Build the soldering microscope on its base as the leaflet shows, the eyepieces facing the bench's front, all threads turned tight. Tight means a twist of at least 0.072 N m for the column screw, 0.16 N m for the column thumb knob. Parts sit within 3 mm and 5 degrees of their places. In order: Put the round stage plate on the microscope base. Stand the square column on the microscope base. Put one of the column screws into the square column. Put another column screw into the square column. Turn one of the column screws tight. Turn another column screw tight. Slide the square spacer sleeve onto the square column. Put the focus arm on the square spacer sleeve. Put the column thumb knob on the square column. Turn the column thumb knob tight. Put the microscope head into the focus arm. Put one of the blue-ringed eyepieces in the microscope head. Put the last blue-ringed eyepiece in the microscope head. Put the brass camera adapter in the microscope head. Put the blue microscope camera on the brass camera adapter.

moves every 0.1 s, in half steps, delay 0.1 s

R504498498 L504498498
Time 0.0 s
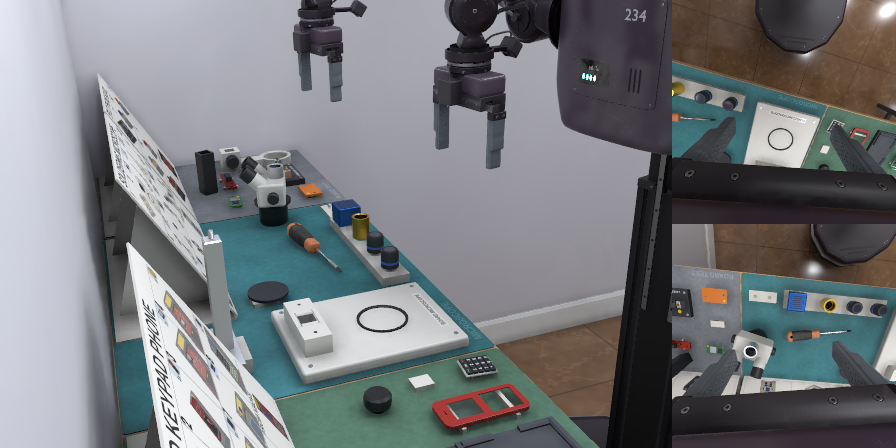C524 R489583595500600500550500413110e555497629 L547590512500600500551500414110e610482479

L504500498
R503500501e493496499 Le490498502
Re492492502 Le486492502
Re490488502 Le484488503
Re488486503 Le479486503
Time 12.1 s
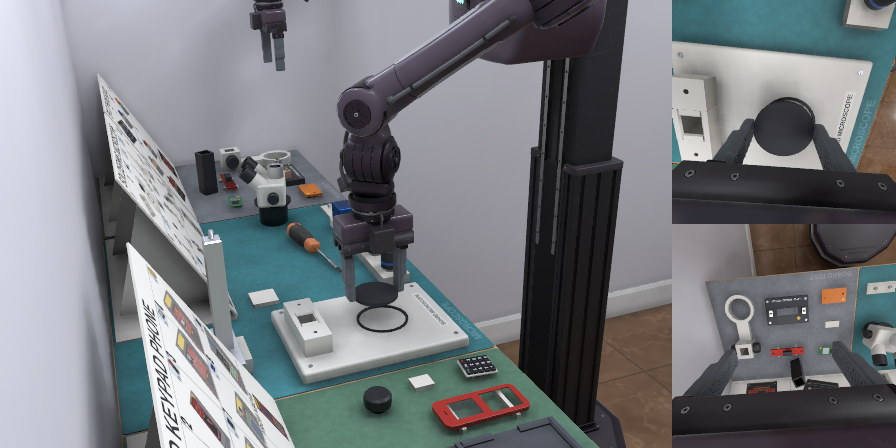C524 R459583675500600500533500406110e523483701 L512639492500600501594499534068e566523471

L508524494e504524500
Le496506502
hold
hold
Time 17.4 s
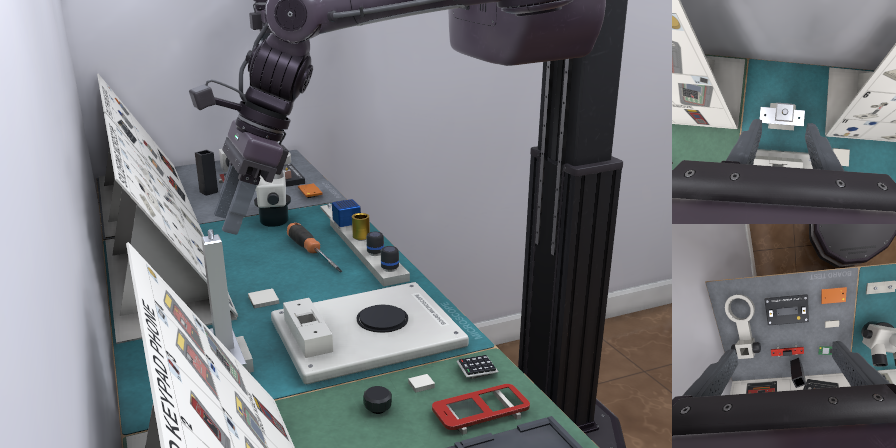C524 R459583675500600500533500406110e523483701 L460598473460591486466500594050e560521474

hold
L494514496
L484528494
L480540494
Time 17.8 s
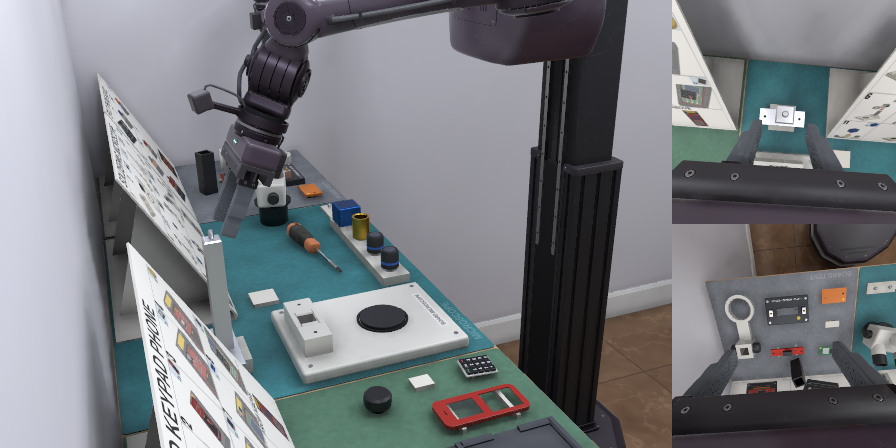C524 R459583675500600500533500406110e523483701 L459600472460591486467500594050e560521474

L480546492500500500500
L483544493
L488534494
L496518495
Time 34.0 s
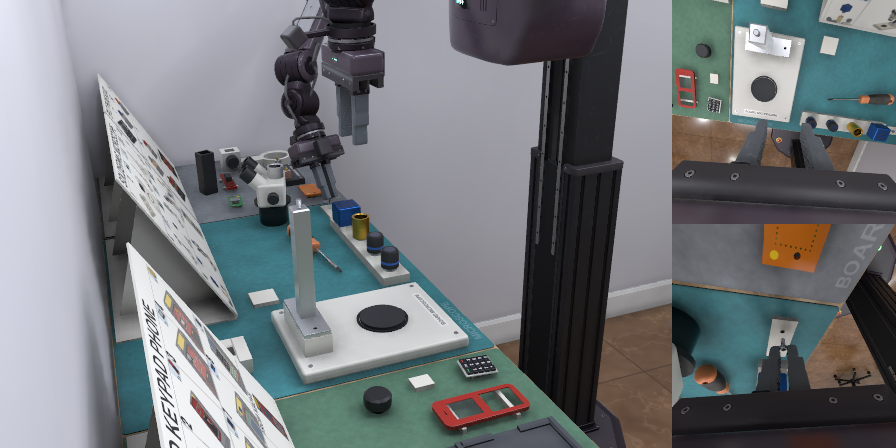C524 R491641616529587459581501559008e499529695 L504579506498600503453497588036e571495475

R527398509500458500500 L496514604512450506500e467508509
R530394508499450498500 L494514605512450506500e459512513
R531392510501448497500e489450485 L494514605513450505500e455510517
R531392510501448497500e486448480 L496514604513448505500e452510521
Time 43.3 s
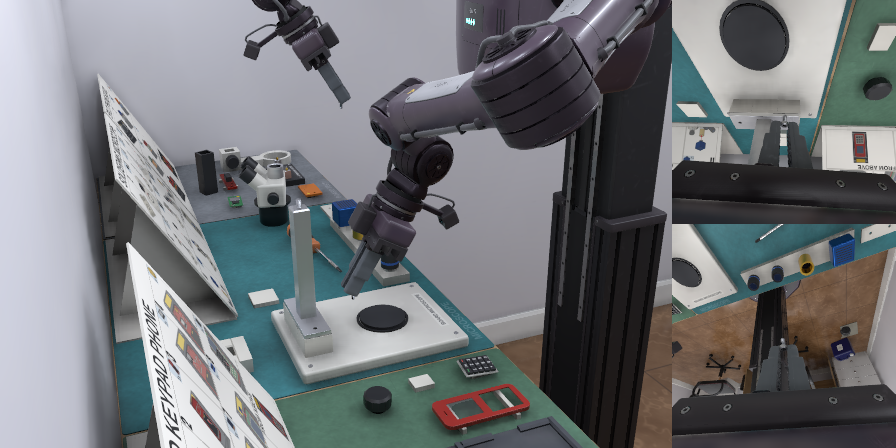C524 R501576554550586503493501600008e494492618 L500627477451587488523500403008e547542413

R503500496
hold
hold
hold
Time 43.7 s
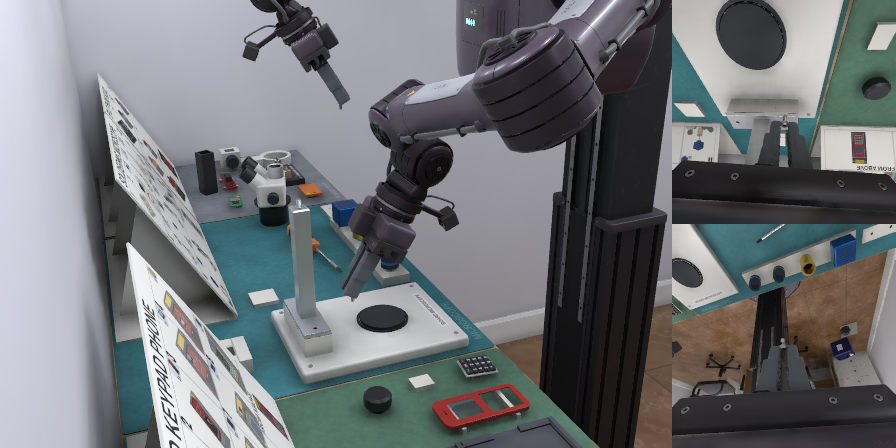C524 R501576553550586503492500600008e494492617 L500627477451587488523500403008e547542413

R490512483 L483498493
R475524461 L463500482500498500500
R459536442 L443504474
R449544431 L438508472500498500500e493488499
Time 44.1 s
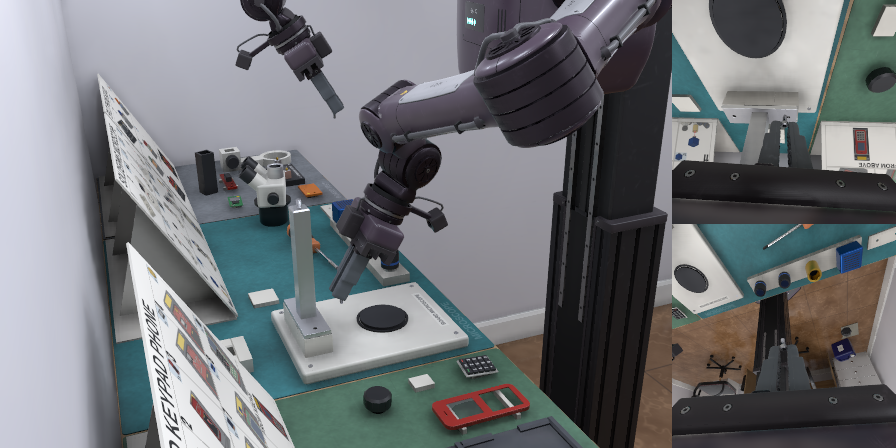C524 R497580548551586504492500600008e491492612 L494628475452587488524500403008e547541413

R450548427 L457518480e493496503
R450548428 L486524493e497504504
R454548431 L502516499
R458550429499500503500 L504504500
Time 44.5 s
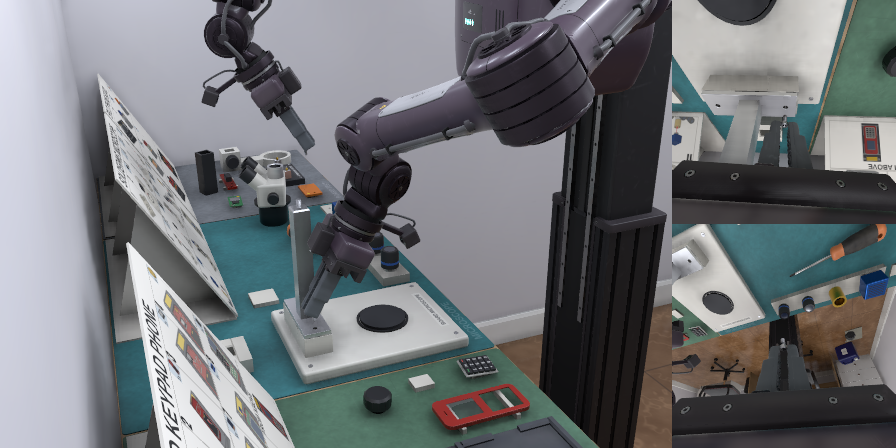C524 R485591532551586504492500600008e482495593 L486632471452587487525500403008e546540413

R465554426
R470560423
R484564424
R498566426
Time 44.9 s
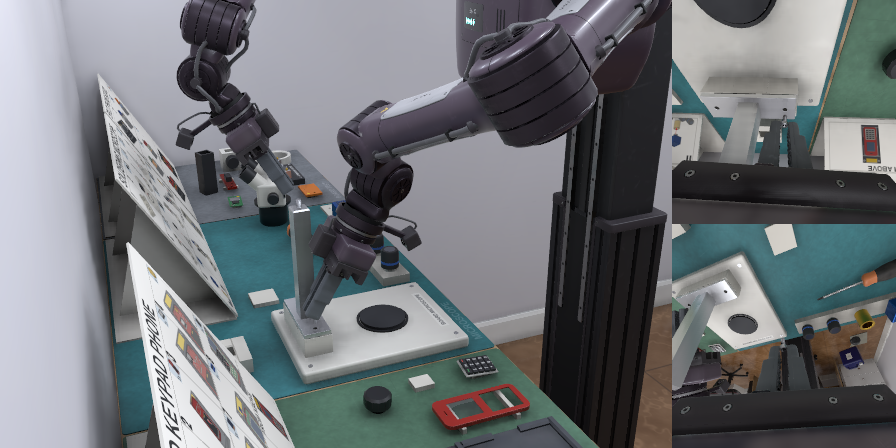C524 R477604515551586504492500600008e478504572 L486632471452587487525500403008e546541413

R511568430
R522570434
R527572436
R525570441
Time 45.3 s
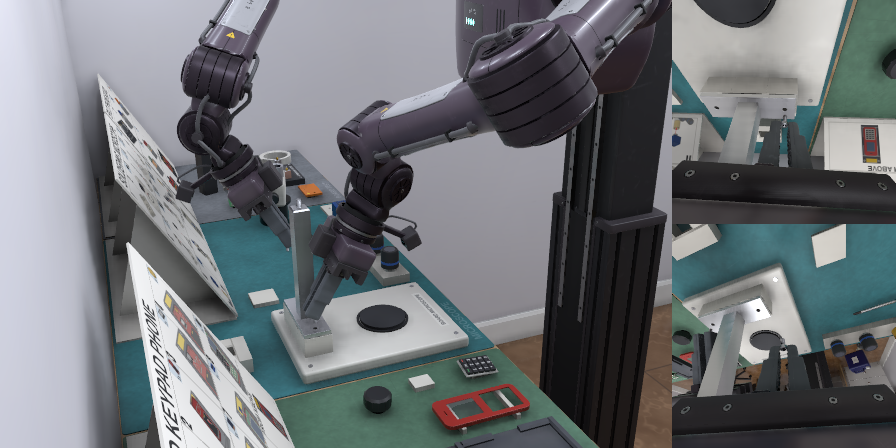C524 R480620499551586504492500600008e480517555 L486632471452587487525500403008e546541413

R518560463
R509546487
R503524501
R502506504
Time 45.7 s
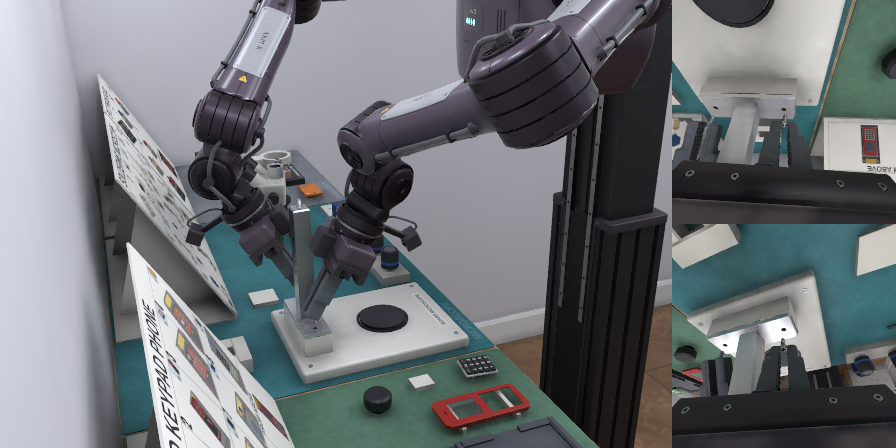C524 R483632491550586504492500600008e484528544 L486632470452587488525500403008e546541413

hold
hold
hold
hold
R501498506 L499498503
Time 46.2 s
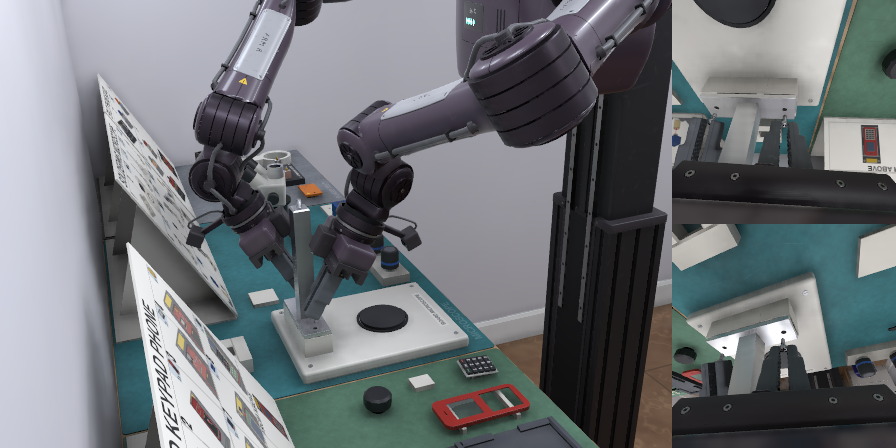C524 R483633491550586504492500600008e484528544 L486632471452587488525500403008e546541413

hold
R501498506
hold
hold
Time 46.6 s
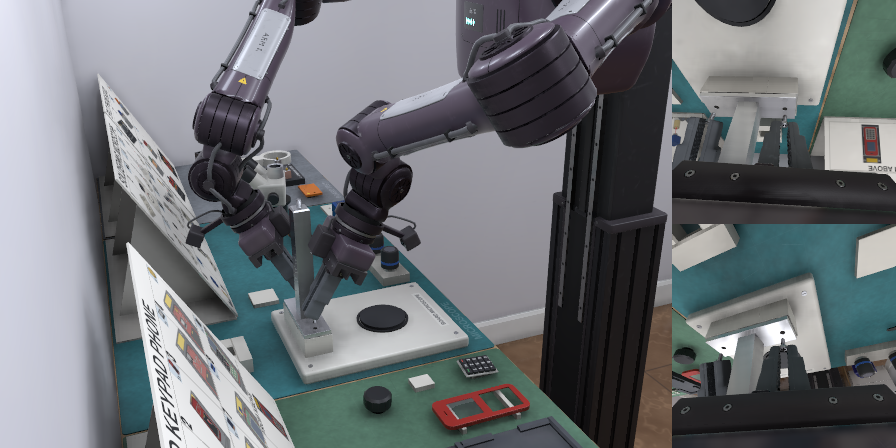C524 R483632492550586504492500600008e484528544 L486632471452587488525500403008e546541413

hold
R503504501503500501500 L502506504503500501500
R504510500 L502510504
L503506501503500501500
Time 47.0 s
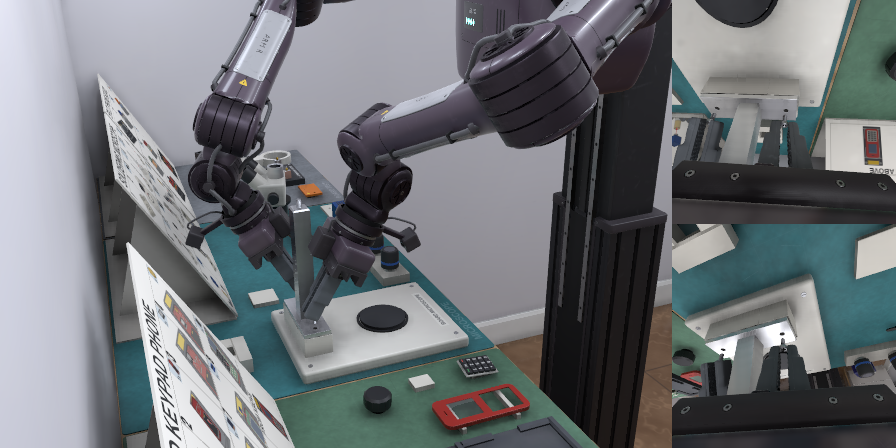C524 R483633492550587505492499600008e485529544 L486634471452587488525501403008e546541413

R504502503501500502500
R502504504 L502504504
R502510504 L502510504
R502512504 L502512504
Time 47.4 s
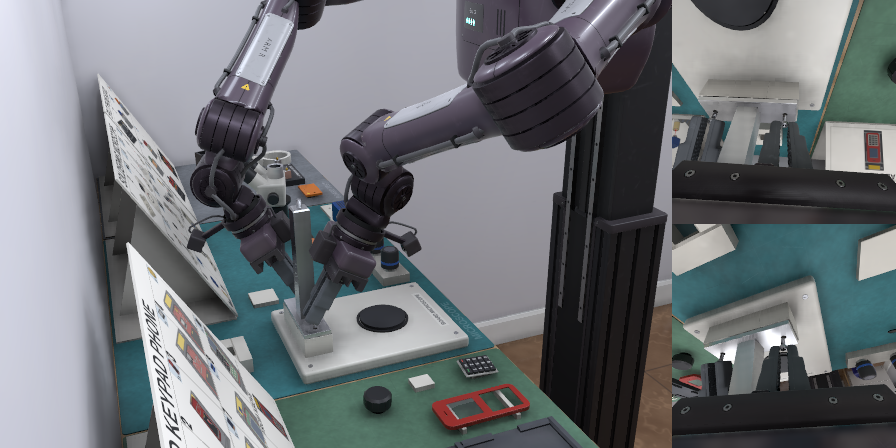C524 R483635491549587505492498600008e485529542 L486635471451587489525502403008e547541413

R504510503 L501510502
R504506503 L501506502
hold
hold
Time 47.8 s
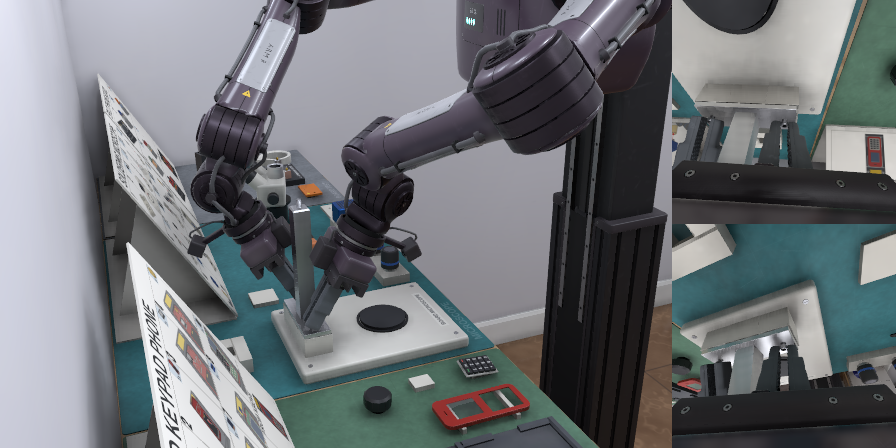C524 R483637492549587505492498600008e486531542 L486637471451586489525502403008e547542413

R504502500499538498500 L501502506500538500500
R505502497499576498500e456522607 L502502508500576500500e528448467
R505502496499592498500 L502502510500592500500e528448471
R502502495499598498500 L502502510499600498500e525468479
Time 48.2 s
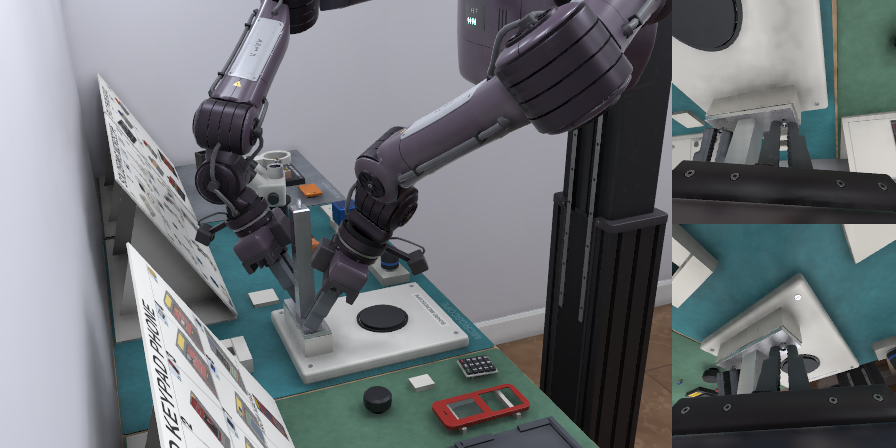C524 R483637491547587487529498596008e481533554 L486637471450586508488502401008e551536409

R499502494499604498500 L505502511499606498500e515482489
R497502495499608498500 L507502510498608501500e491492504
R496500495499610498500 L507502510499610503500e468492517
R495500498499612498500 L509502509501612502500e437486535
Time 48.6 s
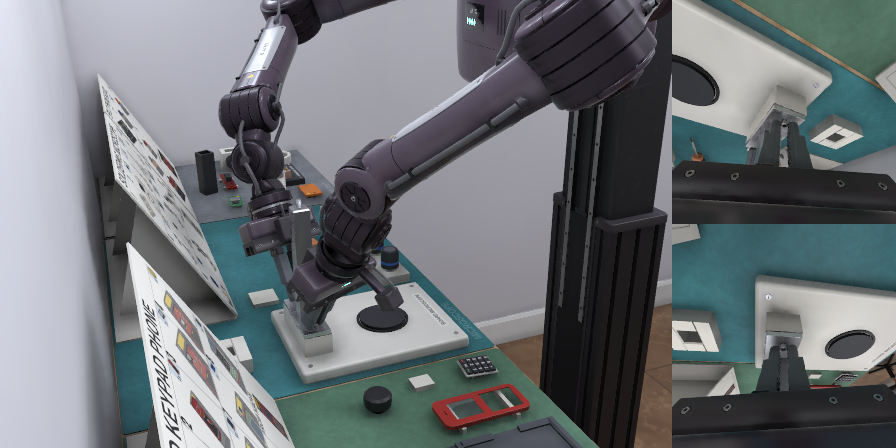C524 R482637490523587457589499545008e479543584 L487637472472587541420502440008e554531406

R493500499497610499500e523544544 L510502506500610500500e420486551
R494500501497608499500 L511502504498608501500e414494565
R493500503498606496500 L511502504498606501500e411500582
R494500505499604498500 L510502502500604500500e412504599
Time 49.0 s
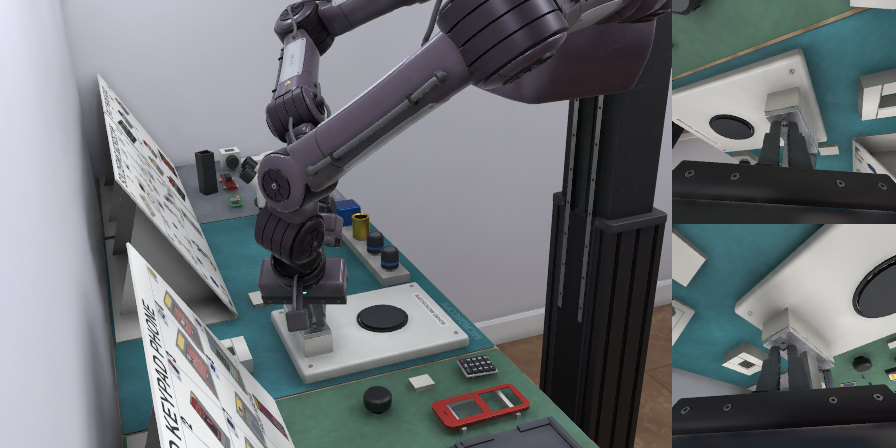C524 R480637489482587454593499463008e484552595 L488637473512587549402502520008e539527416

R494500505497600499500 L509502500500598500500e422514606
R496500506497590499500 L509500500501590502500e440518602
R498498505498556501500 L507500501501556502500e466512567
R499498503498520501500 L505500502500520500500
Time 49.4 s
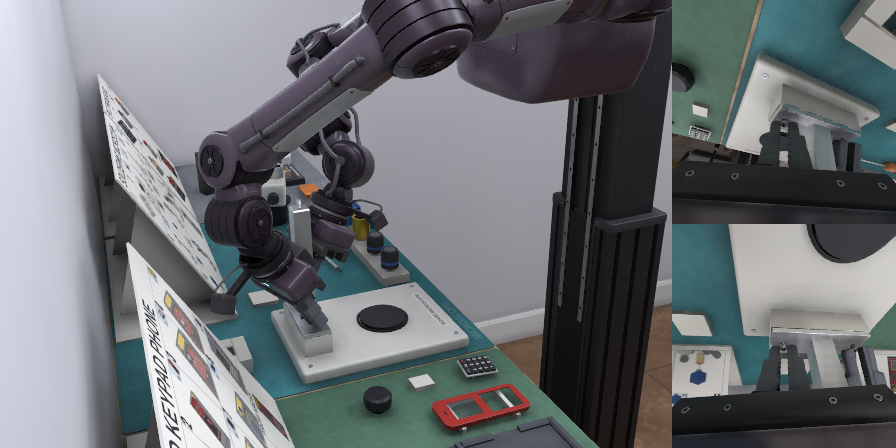C524 R479637490457587476548499412008e490565585 L489637472541586529438502579008e523529437

hold
hold
R501498502500500500510 L504500505500500500510
R501498502500502500508 L504500505500500500508
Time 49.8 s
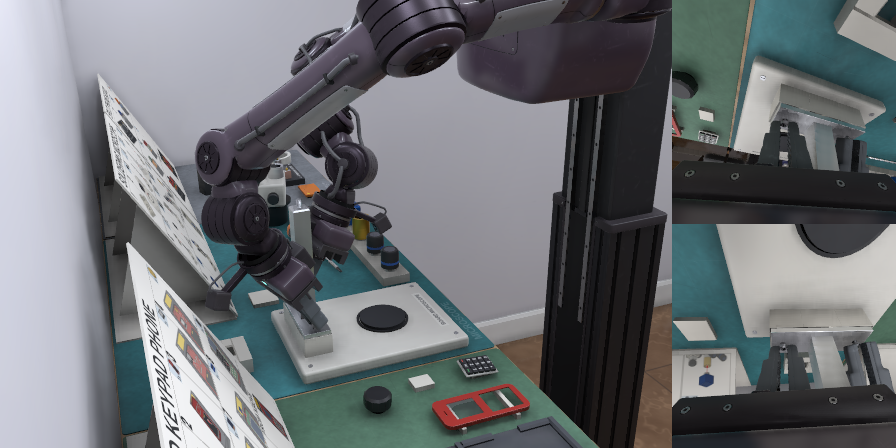C524 R479637491456587477544498410008e492568583 L489637472542587528441502581008e521529440

hold
hold
hold
hold
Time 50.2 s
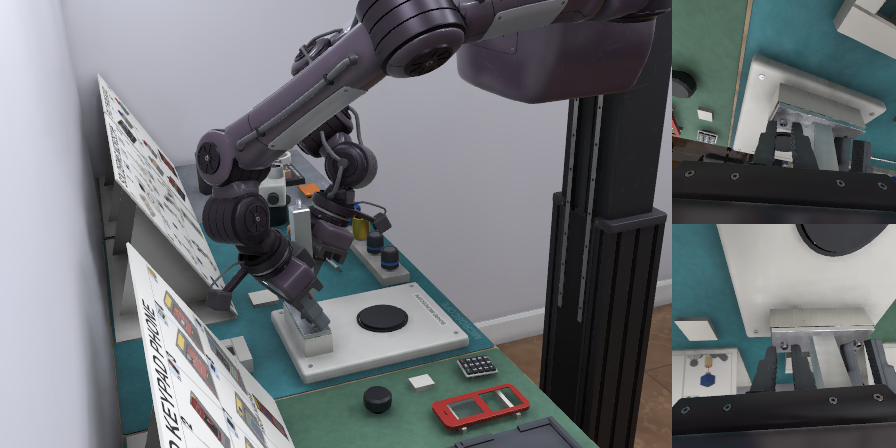C524 R479637491456587477543498410016e492568583 L489637473542587528441502581016e521529440

R502500499501494502500 L502498499500496500500
R503498496500464500500 L503498501500464500500
R505496496500428500500 L502498504500426500500
R506496495500408500500 L499498503500406500500
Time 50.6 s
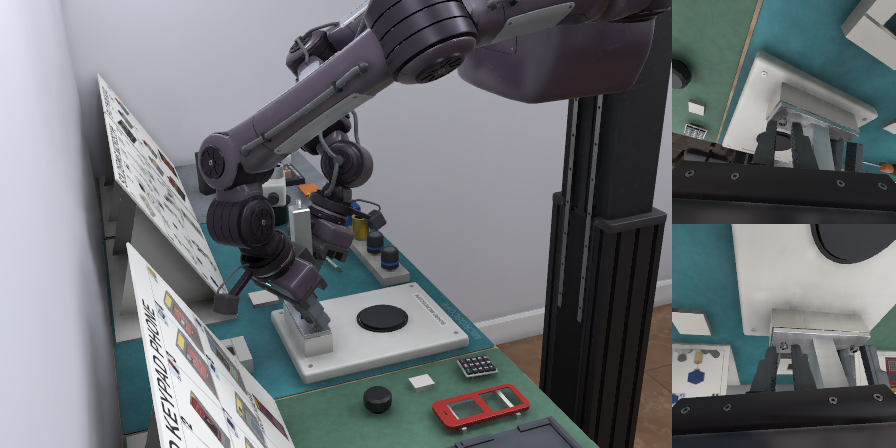C524 R479637490461587469560498420016e489565586 L489637473536587535427502568016e523530436

R509498496498400501500 L496498502500400500500
R510496498497394499500e480448523 L495498503498396501500
R511496499497392499500e478450495 L495498503498392501500
R509498500498390501500 L494498501501390502500
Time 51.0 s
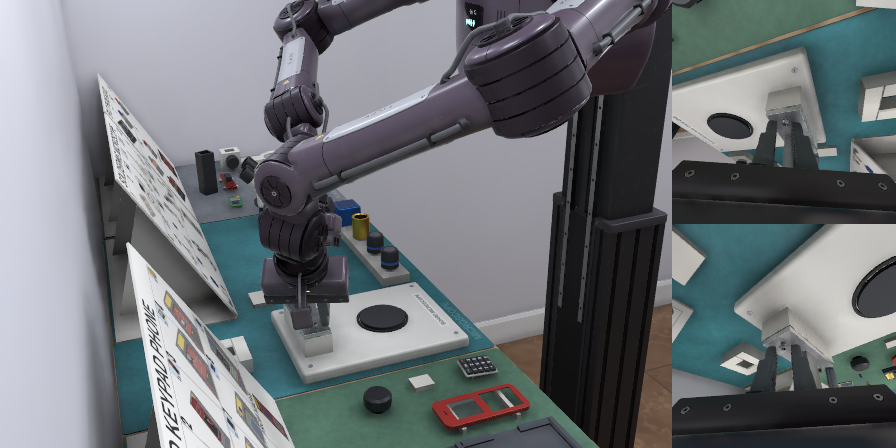C524 R480636489494587451599499484016e484552595 L488637474500587549400502497016e545539413

R510498502500388500500 L494498496501390502500e581524466
R509498505500390500500 L494498496501392502500
R507496506500392500500 L496498495499392503500
R508498507500396500500e495452367 L498500496498394501500
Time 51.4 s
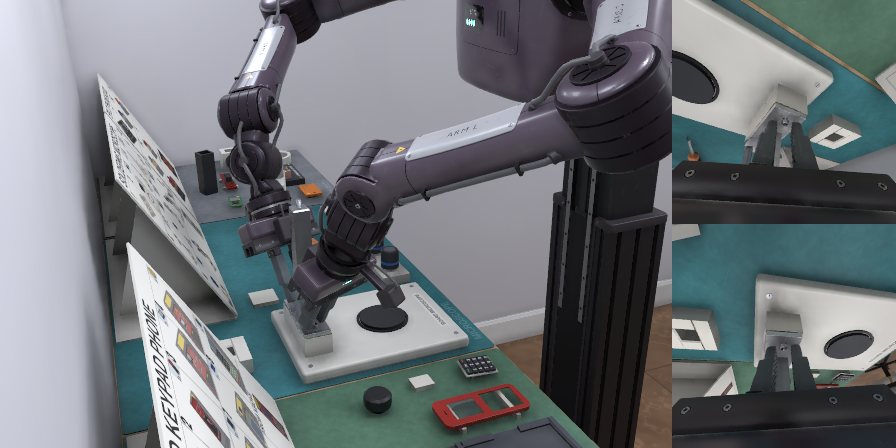C524 R482637490533587462577499564016e479543584 L486636473463587533436501423016e564545405

R507498510500398500500e510452353 L500500496498396501500
R504498509498402501500e529462351 L500500496498402501500
R502498508498412501484 L501502497499410503484
R501496506499444503500 L500500500499442503500
